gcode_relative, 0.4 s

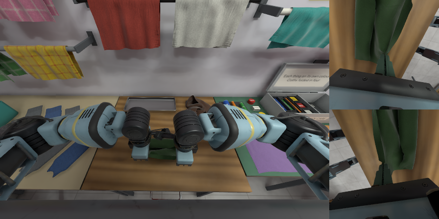R 347 -63 852, -3 -1 -100, 100 -3 -3, 1. L 365 77 844, -3 0 -100, -100 1 3, 2. Base. Head 0 48. Camera 192 0 1309, 67 0 -74, 0 -100 0

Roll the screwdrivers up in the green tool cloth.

T1 G91 G1 X37.9 Y-0.1 Z17.2 A-0.1 B4.8 C0.0 S1.7
T2 G91 G1 X32.0 Y0.2 Z12.5 A-0.1 B4.8 C0.0 S3.5
